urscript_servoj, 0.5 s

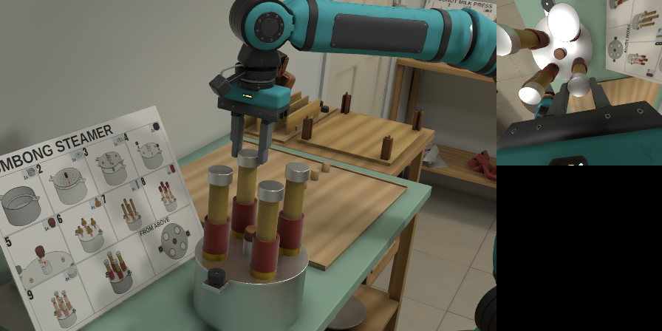R joints -48 7 80 0 94 136, 502 492 1081, 0 0 -100, 100 4 0, 39. Camera -23 1442 1514, 45 -81 -39, -86 -51 7
servoj([-0.8421, 0.1159, 1.3877, -0.0042, 1.6349, 2.3730])
rq_move(165)

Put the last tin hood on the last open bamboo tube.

servoj([-0.8419, 0.1174, 1.3892, -0.0033, 1.6331, 2.3728])
rq_move(127)
